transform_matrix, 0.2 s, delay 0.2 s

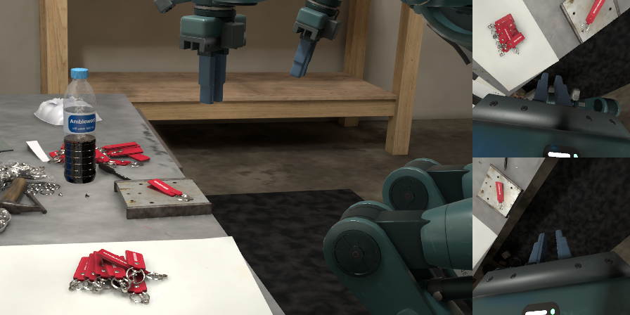R 437 -145 241, 25 5 -97, 12 -99 -3, 20. L 433 201 247, -1 0 -100, -10 -100 0, 14. Camera -126 1185 484, 44 -85 -28, -88 -47 5
right matrix: 0.962 0.116 0.249 0.437 0.106 -0.993 0.054 -0.145 0.253 -0.025 -0.967 0.241; gripper: 0.020
left matrix: 0.995 -0.096 -0.006 0.433 -0.096 -0.995 -0.001 0.201 -0.006 0.001 -1.000 0.247; gripper: 0.014

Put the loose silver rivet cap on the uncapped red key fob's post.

right matrix: 0.911 0.175 0.374 0.511 0.150 -0.984 0.096 -0.104 0.385 -0.032 -0.923 0.194
left matrix: 0.990 -0.139 -0.009 0.469 -0.139 -0.990 0.000 0.196 -0.009 0.001 -1.000 0.204; gripper: 0.001
